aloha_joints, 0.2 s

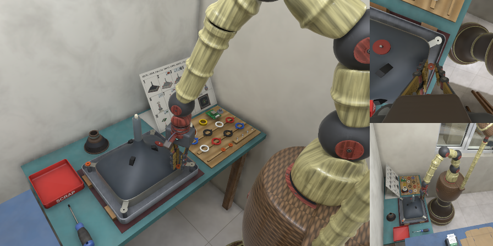R joints -12 14 40 106 -2 19 92, 466 92 109, 0 -1 -100, -98 -21 0, 18. Torso joints 227. Base. Camera 81 609 834, 45 -63 -63, -79 -61 5
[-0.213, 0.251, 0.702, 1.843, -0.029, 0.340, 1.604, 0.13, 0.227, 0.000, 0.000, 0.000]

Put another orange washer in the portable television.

[-0.317, 0.280, 0.680, 1.794, 0.010, 0.373, 1.575, 0.12, 0.227, 0.000, 0.000, 0.000]
